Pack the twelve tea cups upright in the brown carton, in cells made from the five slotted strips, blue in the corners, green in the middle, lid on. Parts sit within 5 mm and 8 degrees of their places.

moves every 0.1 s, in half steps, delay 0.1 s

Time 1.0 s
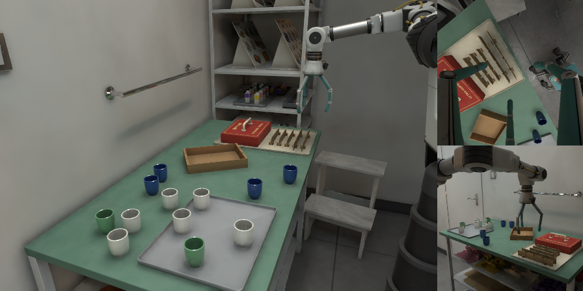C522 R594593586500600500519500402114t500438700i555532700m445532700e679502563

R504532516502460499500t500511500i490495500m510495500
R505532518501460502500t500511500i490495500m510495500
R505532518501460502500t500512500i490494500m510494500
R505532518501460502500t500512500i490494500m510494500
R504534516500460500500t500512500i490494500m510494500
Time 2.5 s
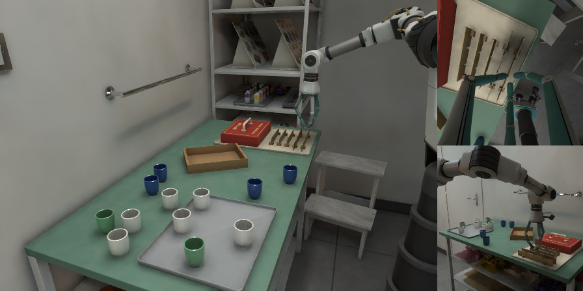C522 R597616600500600500589500455009t500489698i509505698m491505698e672507566

R503522505500482500500i504502502m496502502
R503516501
R502512499
R501506497
hold
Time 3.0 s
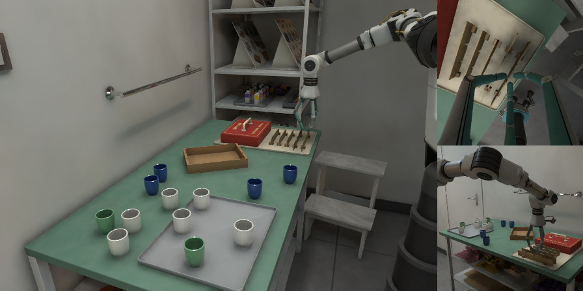C522 R597620601500600499592500462017t500485699i513507699m487507699e671509566

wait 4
R503496496
R502494495
hold
hold
hold
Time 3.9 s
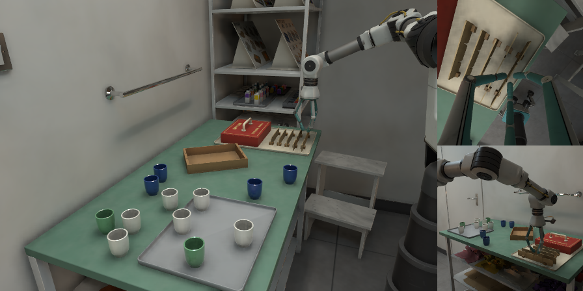C522 R597620600500600500592500462017t500485699i513507699m487507699e671508566

R504516495502498499500
R507534492t500502500i498499500m502499500
R507544492t500503499i496498498m504498498
R504538495t500509497i488493495m512493495
R501526497t500503501i497498501m503498501
